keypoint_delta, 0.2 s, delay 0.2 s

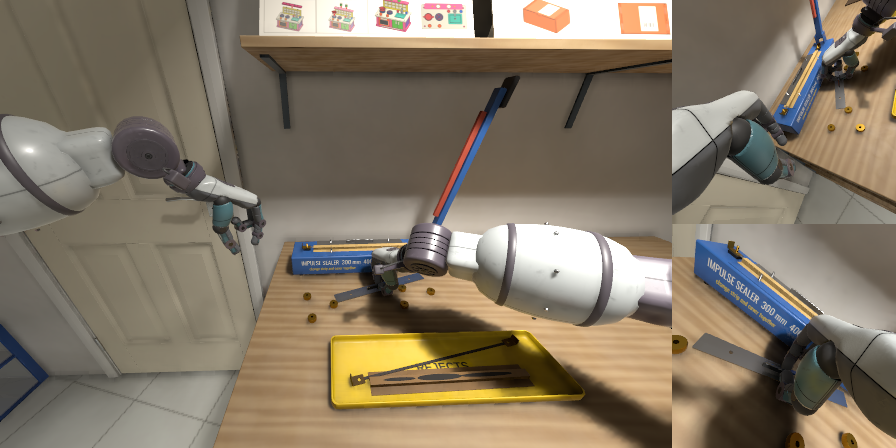R 130 445 503, -3 99 10, -21 -11 97, 0, tips 24 48 133, 28 68 135, 9 55 80. L -214 269 455, 0 100 0, -64 0 -77, 14, tips 22 -33 153, 23 -82 154, 9 -54 93. Base. Head 14 26. Camera 449, 0 44 90, 100 0 0

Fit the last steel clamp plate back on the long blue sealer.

R500488500501501495499500504t503519489i504482488m500501499 L500500500497500496503500503t500500500i499500500m500500500 B500500500
